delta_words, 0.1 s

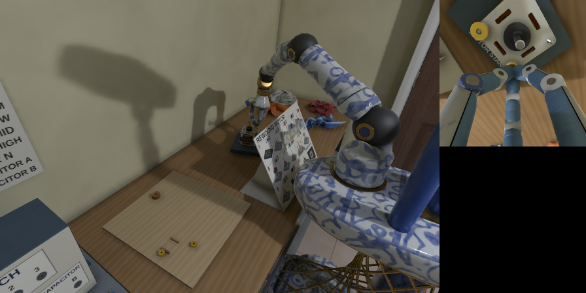R 189 556 1118, -12 99 -6, -10 5 99, 0, tips 0 -7 147, 7 4 148, -6 4 148. Base. Camera 681, 0 53 85, 100 0 0

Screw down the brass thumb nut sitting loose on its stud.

R up 1 tipaway 3 ccw 26 tipleft 2t500504498i494496496m507497496 B500500500
